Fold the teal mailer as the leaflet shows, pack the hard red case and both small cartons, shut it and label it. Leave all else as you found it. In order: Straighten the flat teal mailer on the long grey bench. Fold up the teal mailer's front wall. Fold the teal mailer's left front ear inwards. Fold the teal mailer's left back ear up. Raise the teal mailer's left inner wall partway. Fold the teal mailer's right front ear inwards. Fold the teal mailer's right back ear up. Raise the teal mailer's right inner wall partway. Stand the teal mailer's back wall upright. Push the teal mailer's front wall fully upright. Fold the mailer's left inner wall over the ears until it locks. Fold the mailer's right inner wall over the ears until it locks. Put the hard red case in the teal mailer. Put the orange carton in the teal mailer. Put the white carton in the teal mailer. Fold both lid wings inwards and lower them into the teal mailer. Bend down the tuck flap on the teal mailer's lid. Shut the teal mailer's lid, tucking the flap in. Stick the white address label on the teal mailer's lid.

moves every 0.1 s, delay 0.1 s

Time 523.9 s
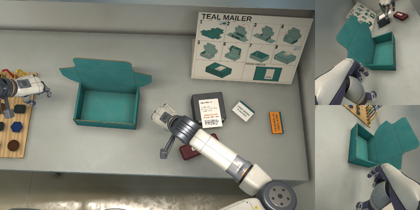C570 R506813341519597517422504563048t515503625i516590625m506543574r490540566l478539560e578753266 L392800362501600499414500449029t515483624i515423625m506456574r490460566l478461559e317753290

R535501475507522493500
R535505476507521493500
R533511477506520494500
R529521480505517495500
R521531485504513496500
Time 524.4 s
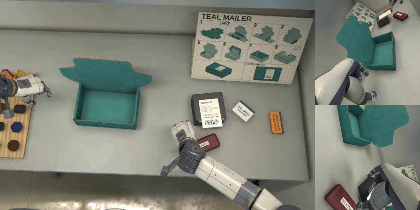C570 R526815328537591518453502588048t515503625i516590625m506543574r490540566l478539560e583748248 L392800362501600499414500450029t515483624i515423625m506456574r490460566l478461559e317753290

R514535491503508497500
R506531496
R502522499501501499500
hold
R500503500
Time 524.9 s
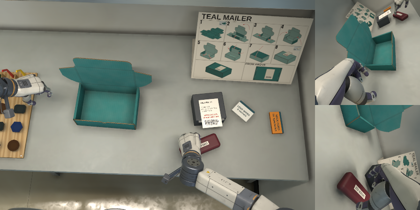C570 R531829324542589517462500592048t515503625i516590625m506543574r490540566l478539560e582752249 L392800362501600499414500450029t515483624i515423625m506456574r490460566l478461559e317753290

R500500500
hold
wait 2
L500500499
R500498499 L499499497
hold
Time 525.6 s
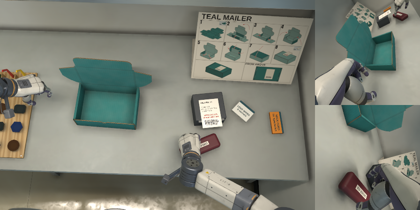C570 R531829324542589517462500592048t515503625i516590625m506543574r490540566l478539560e582752249 L392800361501600499414500450029t515483624i515423625m506456574r490460566l478461559e317753289

L499499498
hold
hold
R501502500
R506512503500500499500
R512522506
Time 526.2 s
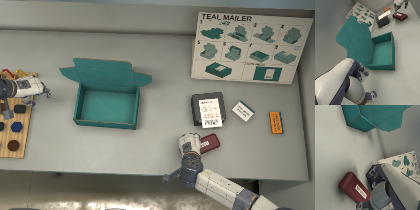C570 R531829324542589517462500592048t515503625i516590625m506543574r490540566l478539560e582752249 L392800361501600499414500450029t515483624i515423625m506456574r490460566l478461559e317753289

R515527507
R514526505
R510519503
R506513502
hold
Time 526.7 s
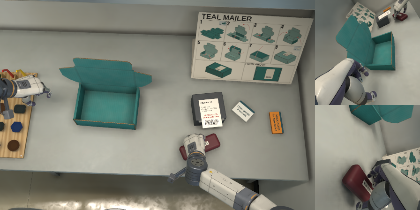C570 R537840327543589517462501592048t515503625i516590625m506543574r490540566l478539560e582756250 L392800361501600499414500450029t515483624i515423625m506456574r490460566l478461559e317753289

R501502501
hold
Rt500511500i500487500
hold
Rt500511500i500488500
Rt500499500i499500500
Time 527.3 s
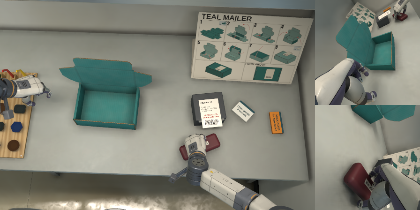C570 R538841327543589517462500592037t515510625i515581625m506543574r490540566l478539560e582756250 L392800361501600499414500450029t515483624i515423625m506456574r490460566l478461559e317753289

Rt500506500i500493500m500500499r500500499l501501499
Rt501514498i501485498m500500497r500500497l501500497
Rt501520497i502479496
Rm500500497r500500497l501500497
R498497499t501522497i502479496m500500497r500500497l501500497
R496492498m500500497
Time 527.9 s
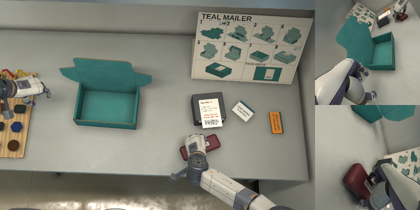C570 R538842327543589517462501592035t515511624i515578625m506543571r490540562l479539556e582756250 L392800361501600499414500450029t515483624i515423625m506456574r490460566l478461559e317753289

R491483497m500500497r500500497l500500498
R486472495m500500497r500500497l500500498
R483465493
R483464493m500500497r500501498l500501498
R487473494
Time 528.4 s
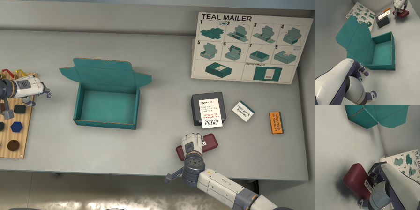C570 R532830325543589517462500592035t515511624i515578625m506544566r491540558l479539553e582752249 L392800361501600499414500450029t515483624i515423625m506456574r490460566l478461559e317753289

R493486497
Rm500501498r499501499l500501499
hold
hold
Rm500501499r500501499l500501499
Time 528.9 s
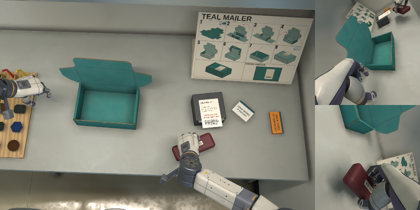C570 R530825324543589517462501592035t515511624i515578625m506544563r490541557l478541551e583752248 L392800361501600499414500450029t515483624i515423625m506456574r490460566l478461559e317753289

R499498500
R498487501
R495475503
R484468509500503499500e498500518
R470469516500505500500
R458479523500507500500
